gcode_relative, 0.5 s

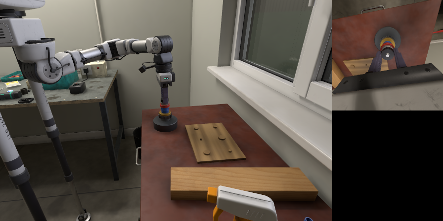R 699 -18 135, 0 0 -100, -5 100 0, 33. Base. Camera 616 -787 450, 10 90 -43, 99 -13 -3

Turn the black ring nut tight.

G91 G1 X0.1 Y-0.4 Z0.2 A0.2 B-0.1 C-11.7 S23.9
